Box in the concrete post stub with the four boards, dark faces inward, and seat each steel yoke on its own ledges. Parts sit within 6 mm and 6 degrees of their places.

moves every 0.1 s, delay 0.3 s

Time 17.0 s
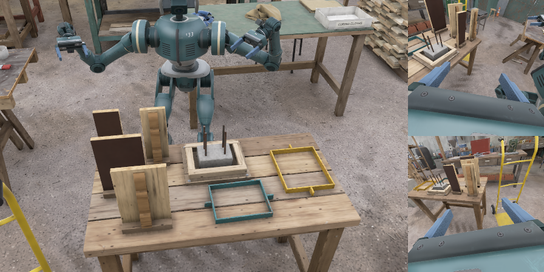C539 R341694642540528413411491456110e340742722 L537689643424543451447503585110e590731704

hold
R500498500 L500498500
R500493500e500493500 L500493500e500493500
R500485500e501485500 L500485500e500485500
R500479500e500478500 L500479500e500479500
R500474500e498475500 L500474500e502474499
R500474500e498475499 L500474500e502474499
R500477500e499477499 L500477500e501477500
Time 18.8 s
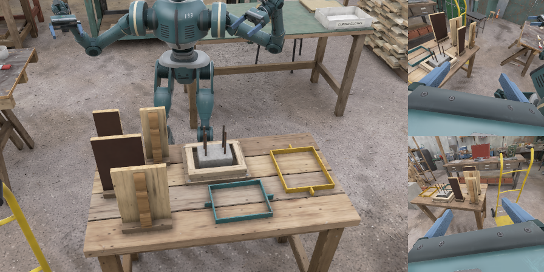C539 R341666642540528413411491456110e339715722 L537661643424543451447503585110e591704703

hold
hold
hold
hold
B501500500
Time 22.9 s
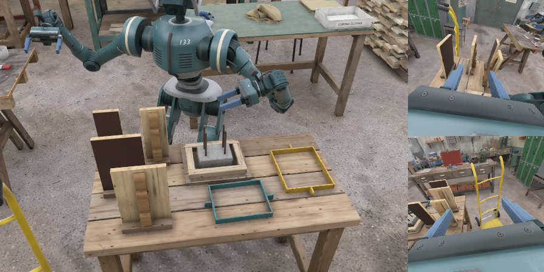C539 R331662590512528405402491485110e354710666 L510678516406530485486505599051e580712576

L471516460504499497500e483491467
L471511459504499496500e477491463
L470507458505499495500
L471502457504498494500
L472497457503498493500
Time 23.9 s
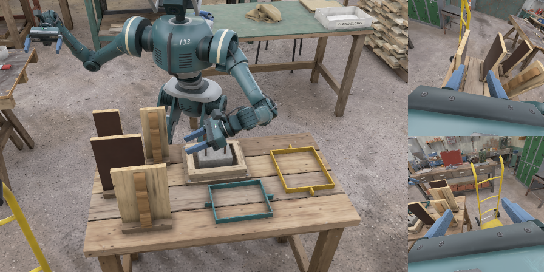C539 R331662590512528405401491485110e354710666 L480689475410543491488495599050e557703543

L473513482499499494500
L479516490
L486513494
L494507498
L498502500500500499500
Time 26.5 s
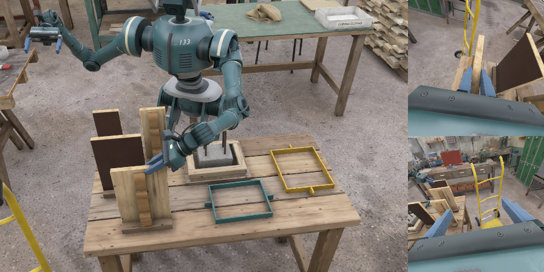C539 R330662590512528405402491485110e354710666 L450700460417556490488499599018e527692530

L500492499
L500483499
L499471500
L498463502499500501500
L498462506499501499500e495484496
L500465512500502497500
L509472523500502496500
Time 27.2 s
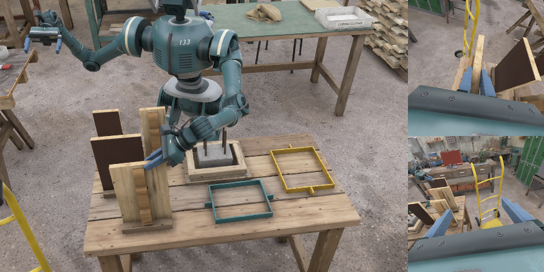C539 R330662589512528405401491485110e354710666 L450693460418557491488499599018e526688529

L521480532500502497500
L531488537500502498500
L535492540500503500500
L537496540500502500500
L539497539
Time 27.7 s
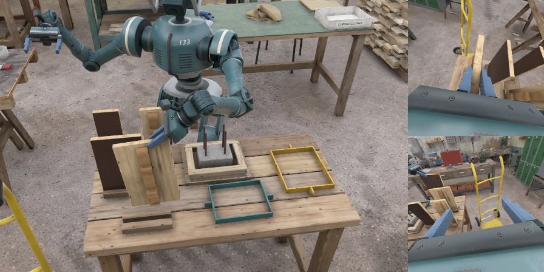C539 R330662589512528405402491485110e354710666 L455679470423563493491499600018e530683528

L541498538500499500500e543514520
L541498538499497500500e544512524
L542499536499495500500
L544498534500493500500
L546498531500491500500
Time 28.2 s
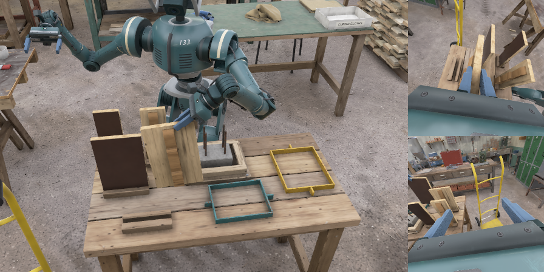C539 R330662589512528405402491485110e354710666 L475678490424564493491499600018e552691536

L545497528500492500500e545494539
L541497523500497499500
L536498520500503499500
L524501522499507499500
L513505526499508500500
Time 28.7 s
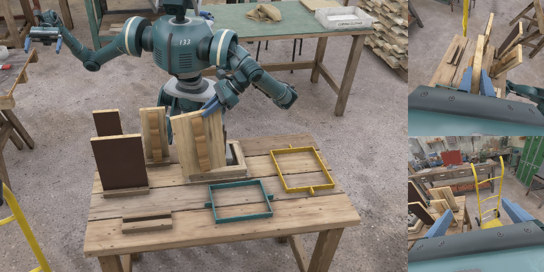C539 R331662589512528405402491485110e354710666 L495678505426565484479499598018e577692553

L505506526500505500500
L501505521
L500502512500501501500
hold
hold
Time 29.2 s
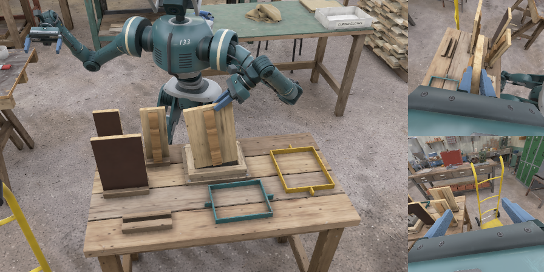C539 R330662589512528405402491485110e354710666 L507680518426567490487499599018e584694564

hold
hold
hold
L499498500
L499497501
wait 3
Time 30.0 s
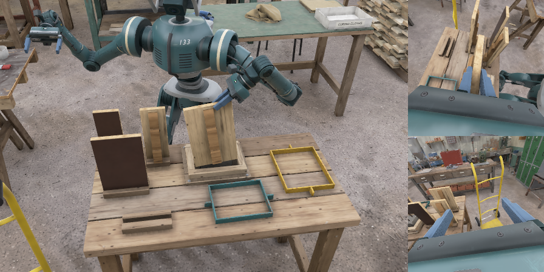C539 R331662589512528405402491485110e354710666 L506681520426566491487500599018e584696565

L501500501
L501502502500500500500
L502503503501501500500
L502503504
L502503504
L502503504
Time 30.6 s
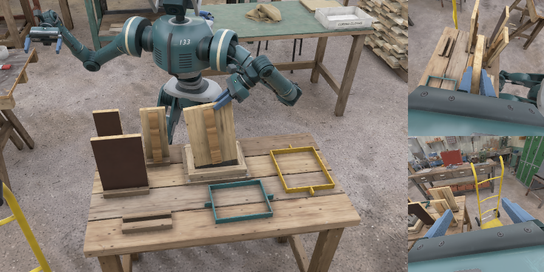C539 R331662589512528405402491485110e354710666 L506681521426566491487500599018e584696565

L502503503501500500500
L501504502
L500505502
L500505502
L500504501
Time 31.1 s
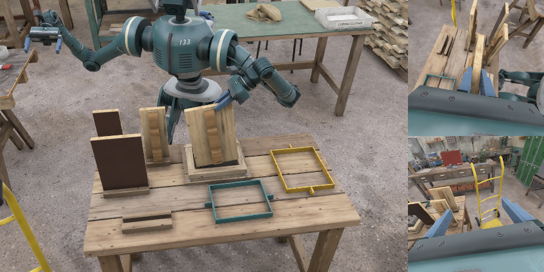C539 R330662589512528405402491485110e354710666 L507683522426567492488499599018e583699567

L500504500
L500503499500500501500
L501503500500500503500
L502503500500500504500
L502503501499500504500
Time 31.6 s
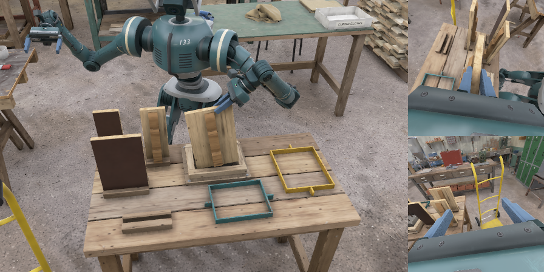C539 R331662589512528405402491485110e354710666 L507687522426567492488498599018e583701568

L502503501499500504500
L502502501500500504500
L502502501500500504500
L503502501500500504500
L503503501500500504500
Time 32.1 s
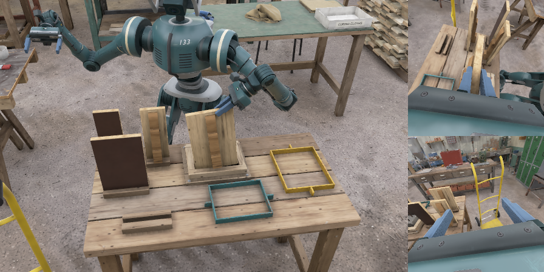C539 R331662589512528405402491485110e354710666 L508689522424564491488499599018e581706571

L503502501500500504500
L503502501500500504500
L503502501500500504500
L503502501
L503502501500500503500
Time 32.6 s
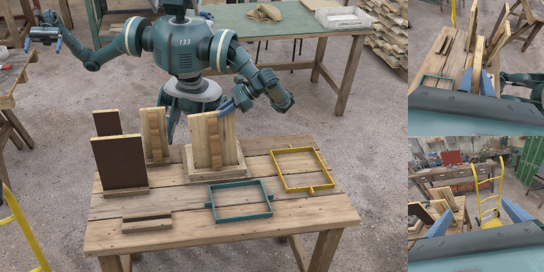C539 R331662589512528405402491485110e354710666 L510691523421561491487499599018e580711573

L504501501500501503500
L505501501500501503500
L505501502500500503500
L505501502
L505501502500500502500
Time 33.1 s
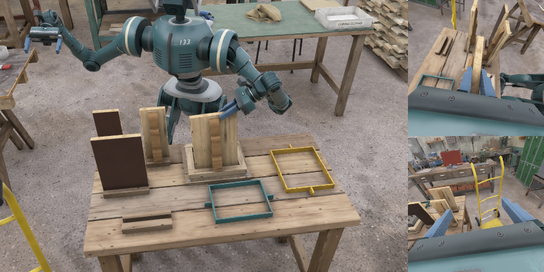C539 R331662589512528405402491485110e354710666 L512693523419558491488499599018e578714576

L505501501500500502500
L504501502500500502500
L504501502500500502500
L504503502
L503504501
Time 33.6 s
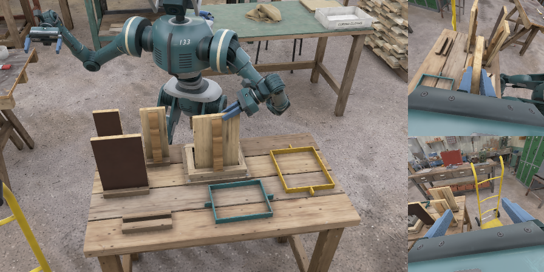C539 R330662589512528405402491485110e354710666 L515694523417555490487499599018e577717579

L502505500
L501505500
L500499500
hold
hold
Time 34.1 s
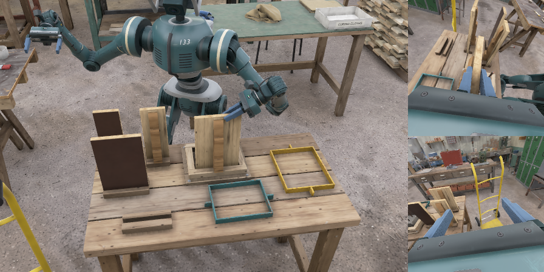C539 R330662590512528405402491485110e354710666 L516696524416553489487499599018e576719581

hold
hold
hold
L500500501500500499522
hold
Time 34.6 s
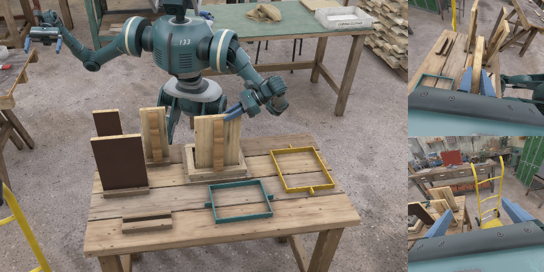C539 R331662589512528405402491485110e354710666 L516696524416553490487499599018e576719581

hold
L500501500
hold
hold
L502498500
L507493501
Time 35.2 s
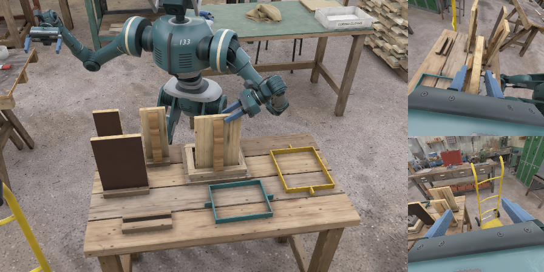C539 R330662590512528405402491485110e354710666 L516696524416554490487499599040e576719581

L512486501
L516480501e512485497
L514477500e518477498
L503479497500501500500e515477494
L488483492500502501500
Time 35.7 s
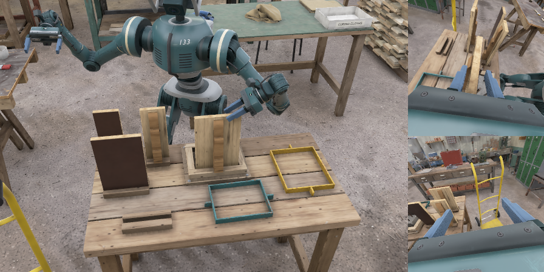C539 R330662590512528405402491485110e354710666 L519693524416554490487499599040e577717580

L472487487499502501500
L461487485499502501500
L456482487498502501500
L459477490499501500500
L469475493500500498500
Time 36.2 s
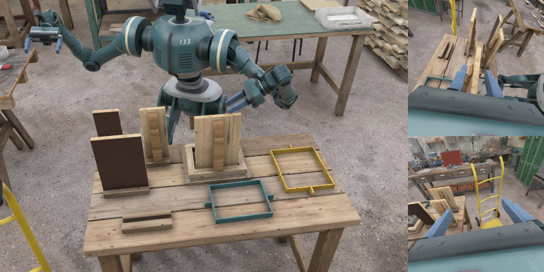C539 R330662590512528405401491485110e354710666 L517683521416553491489499599040e583706575

L479477494501498497500
L486482493501497497500
L490489494
L494495496500499499500
L498499498
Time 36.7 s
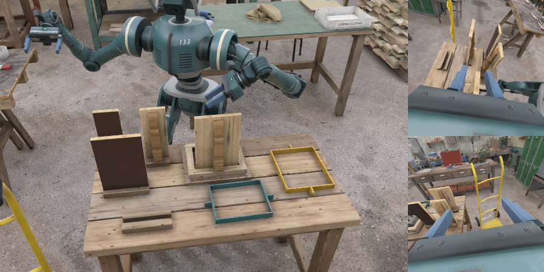C539 R330662590512528405401491485110e354710666 L498672516417556493491500600040e587685564

hold
hold
hold
hold
hold
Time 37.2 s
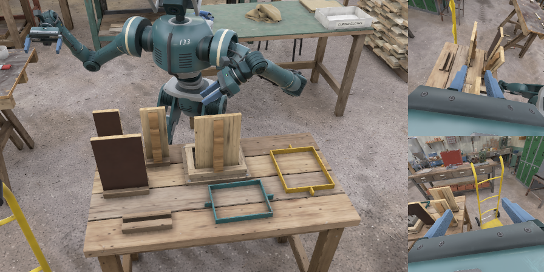C539 R330662590512528405401491485110e354710666 L496670515419558491489500599040e585682560

L500501500
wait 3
B499499501
B494495504
B487489509
B479483515
B472477520
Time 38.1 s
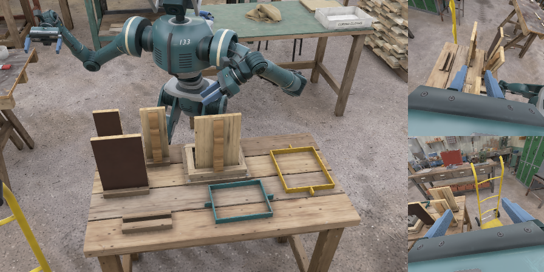C539 R330662589512528405402491485110e354710666 L496670515419558491489500599040e585682561

L500499501 B466471524
B462467527
B458464530
B456462532
B455462533
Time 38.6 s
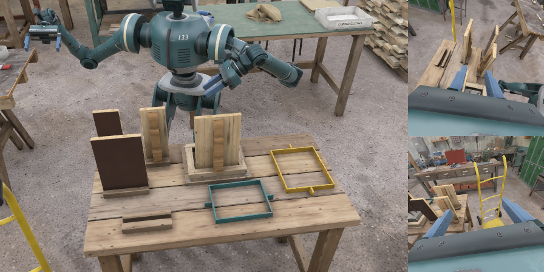C539 R329662595517528406403491480110e347710674 L498670530419558487484500599040e585682581

B457463532
B460465529
B463468526
B468472523
B474478519
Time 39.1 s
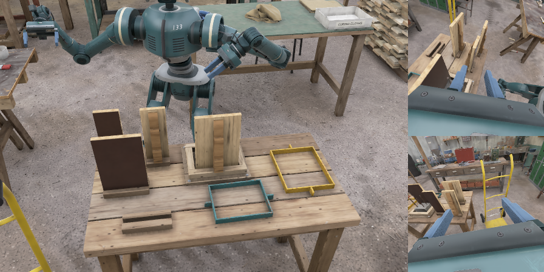C539 R324662607528528408405491469110e333710687 L499670562421558478472500596040e580682622

B481484514
B488491509
hold
hold
hold
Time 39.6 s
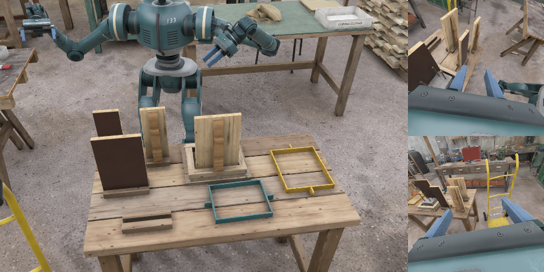C539 R319662615535528411408491461110e323710695 L497670583424558471465500594040e573682650

hold
hold
hold
hold
L496503494500501500510
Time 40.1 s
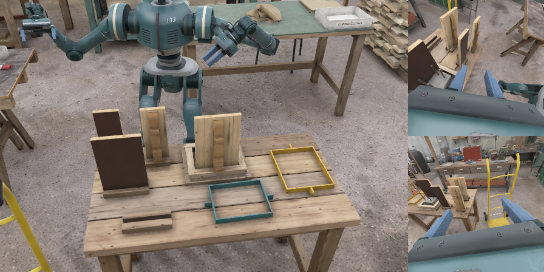C539 R319662615535528411408491461110e322710695 L498670584424558471464500593040e573682651

L490506487499503500500
L483508476496506499500
L478510468494508499500
L473515463497509498500
L470519461501509496500
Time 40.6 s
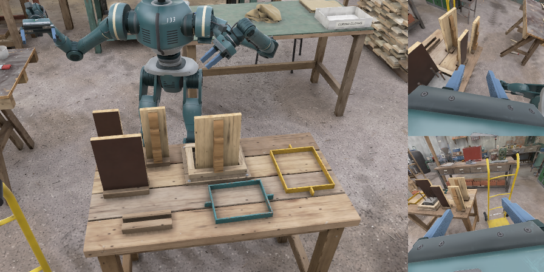C539 R319662615535528411408491461110e322710695 L495671581423557473467501595050e571684648

L469516458504506497500
L470513456504504499500
L470515457503503500500
L469520461501502501500
L470525470500501501500
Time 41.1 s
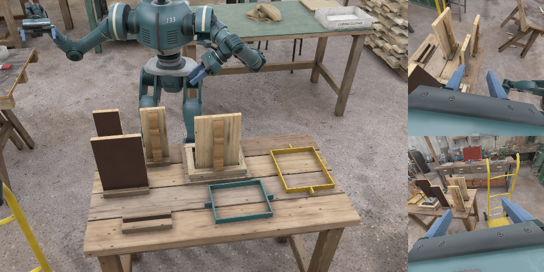C539 R319662615535528411408491461110e322710695 L480678561422560484482502598050e554690625

L472528479500501501500
L478525489500501500500
L485519495
L493509498
hold
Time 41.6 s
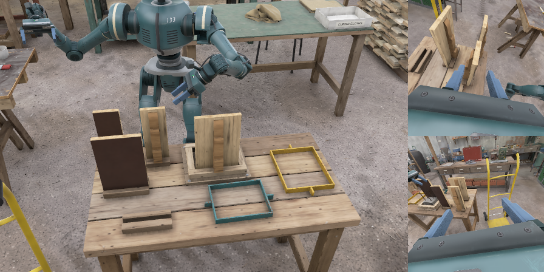C539 R319662615535528411408491461110e322710695 L464690545420560489487500599050e537691612

hold
hold
hold
L501500500
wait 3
L495503499
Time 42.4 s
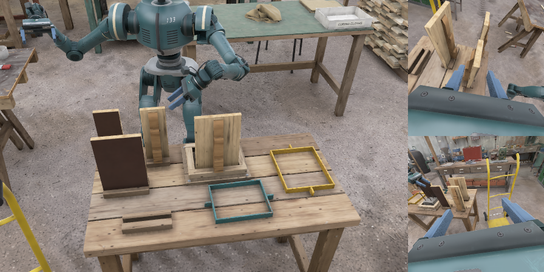C539 R319662615535528411408491461110e322710695 L462693544421560489487500599050e535693612

L488507498500501500500
L481512498
L478514498500501501500
L481514498
L486511498
L492506499
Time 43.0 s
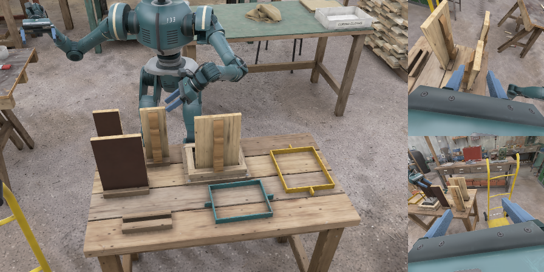C539 R319662615535528411408491461110e322710695 L457696544421560490488500599050e532694611

hold
hold
L500499500500500500460
L500500500500500500460
L500500500500500500460
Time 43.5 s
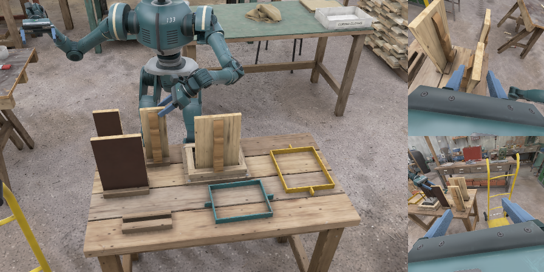C539 R319662615535528411408491461110e322710695 L451700543420559490488500599050e528696610

L500500500500500500461
hold
hold
hold
hold
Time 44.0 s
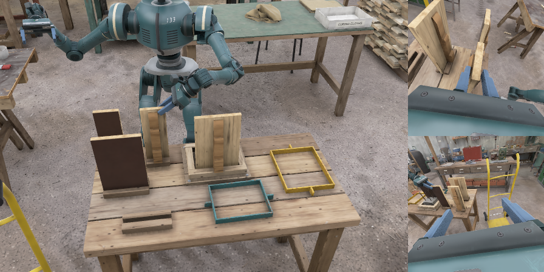C539 R319662615535528411408491461110e322710695 L451700543420559490488500599021e528696610

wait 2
L500492500
L500483500
L500471500
L502465501
L509464505500496502500
L518465510499492502500
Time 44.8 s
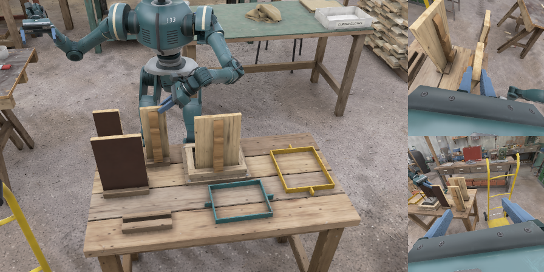C539 R319662615535528411408491461110e322710695 L451698543420560491488499599018e528694609

L528471518499487502500
L535476522499483502500
L537483524500481502500e540505526
L536486523500481501500
L532490522500482501500
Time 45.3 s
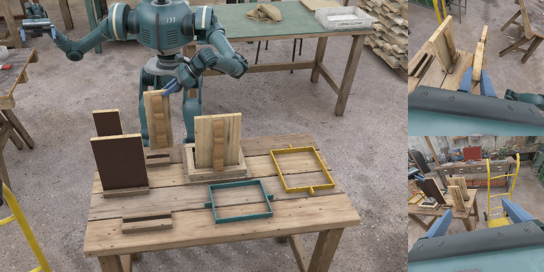C539 R319662615535528411408491461110e322710695 L458681547421559482477500597018e536689611

L531490521499481501500
L531492521500481501500
L530491519500481501500
L527492517500481501500
L525493516499481500500
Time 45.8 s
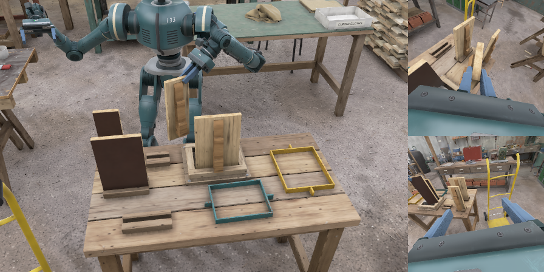C539 R319662615536528411408491461110e322710695 L476675558432558456445499583018e555689626

L524493515499481500500
L523493513500481501500
L522492511500481501500
L522493510500481501500
L521493509499481501500
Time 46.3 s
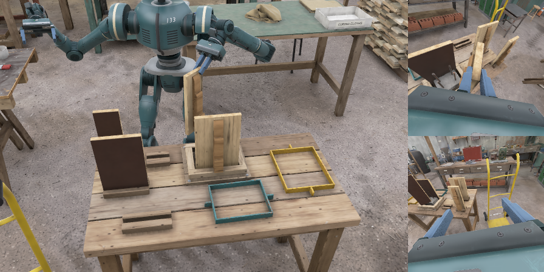C539 R319662615535528411408491461110e322710695 L489672567450559437422500562018e567683639

L521493508499481500500
L521494506499481500500
L521494504500481501500
L522496502500481501500
L524497499499481500500
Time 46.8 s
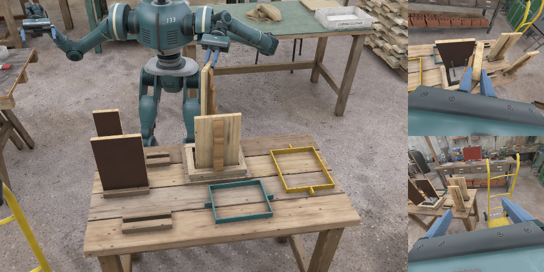C539 R319662615535528411408491461110e322710695 L502669573477559422404499528018e571678644

L528500494499483500500
L531504488499485500500
L535511480499491500500
L536518472
L533523467500503499500
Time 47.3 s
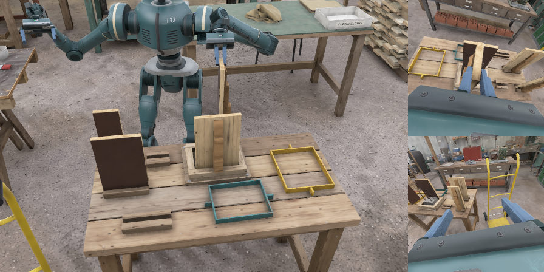C539 R319662615535528411408491461110e322710695 L515667573504559419400499494018e570677642

L525526465500506499500
L510526468500505499500
L497524473
L486516483500499500500
L484509491500497500500
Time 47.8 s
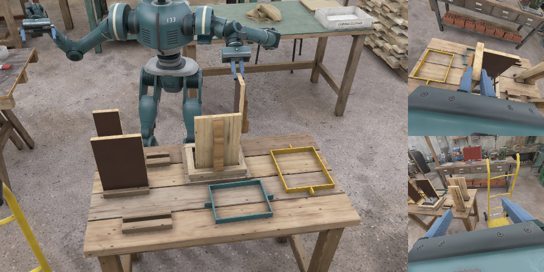C539 R319662615535528411408491461110e322710695 L531678558507558419401499490018e575675653

L489502498499497500500
hold
hold
hold
hold
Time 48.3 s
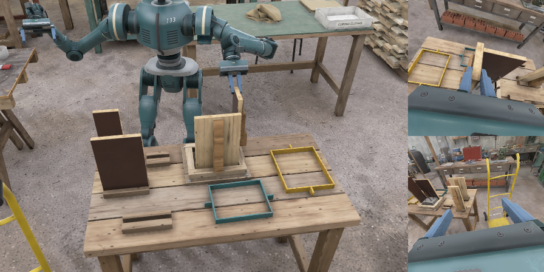C539 R319662615535528411408491461110e322710695 L527686550509559420401499488018e570683644

L498500499
L497501497500500500500
L496502496
L496501497501500500500
L496501498
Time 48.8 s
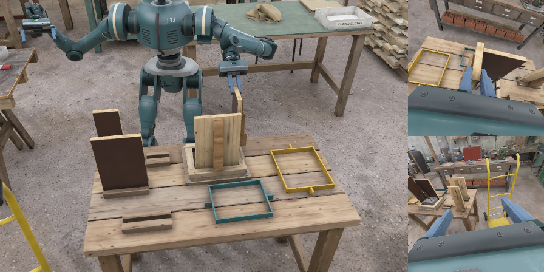C539 R319662615535528411408491461110e322710695 L527686549510558419401499488018e570683644

L497502498
L498504498
L499505498500500501500
L499505498
L499505499
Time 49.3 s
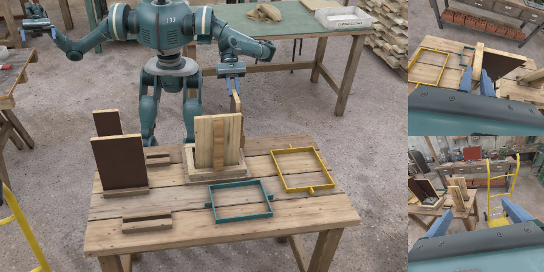C539 R319662615535528411408491461110e322710695 L525688548510560421401500487018e568685641

L499505499
L500504499499500501500
L500504499
L499504499
L499505499499500500500
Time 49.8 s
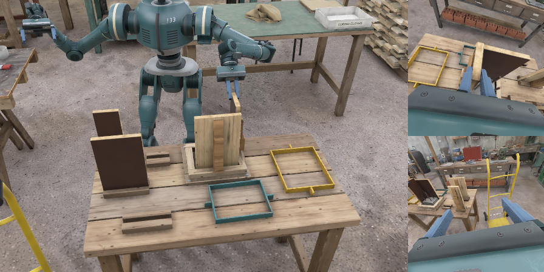C539 R319662615535528411408491461110e322710695 L525691547510560421401499487018e567686641

L500505499
L500504499499501500500
L500504499
L500504500499500500500
L500505500
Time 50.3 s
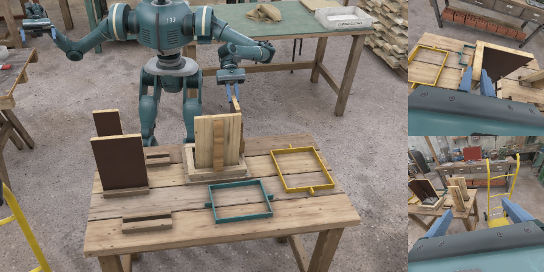C539 R319662615535528411408491461110e322710695 L525694546510560421401499487018e567687642

L500505500499500500500
L500505500
L500504500
L500505500
L500500500
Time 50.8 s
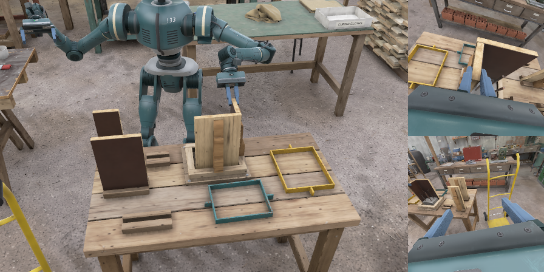C539 R319662615535528411408491461110e322710695 L525697546510559420401499487018e568688643

hold
hold
hold
hold
hold
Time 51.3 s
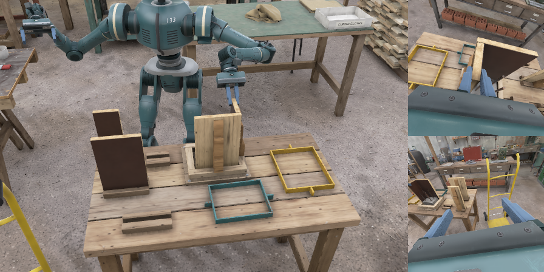C539 R319662615535528411408491461110e322710695 L525697546510559420401499487018e568688643

L500500500500500500522
hold
hold
hold
hold
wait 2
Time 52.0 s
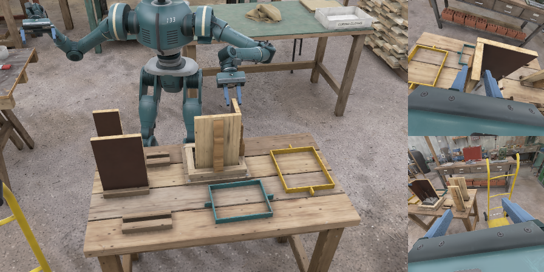C539 R319662615535528411408491461110e322710695 L525697546510559420401499487040e568688643

L499495505
L498488510
L496479516
L492476519499502500500
L482477515497506499500
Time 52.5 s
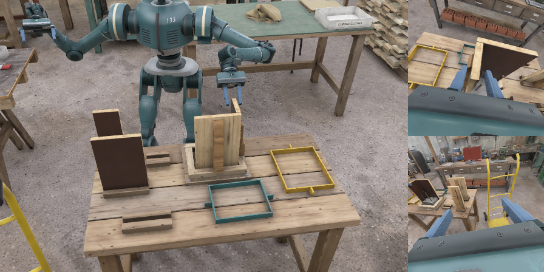C539 R319662615535528411408491461110e322710695 L525697546510559420401499487040e568688643

L472482508495510499510
L462489499494514500500
L456494493492517500500
L453499489492518500500
L453502488492518501500
